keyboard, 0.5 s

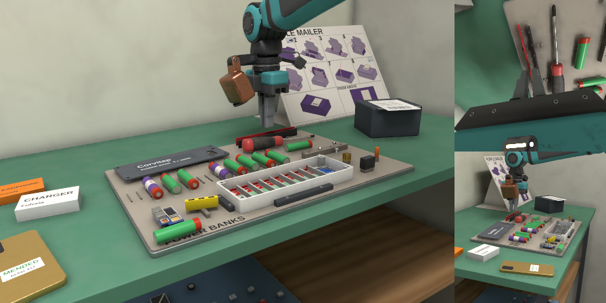R 85 202 817, 0 100 0, 48 0 -88, 9. Camera 1106, -2 32 95, 100 5 0

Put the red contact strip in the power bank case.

> a1 f13
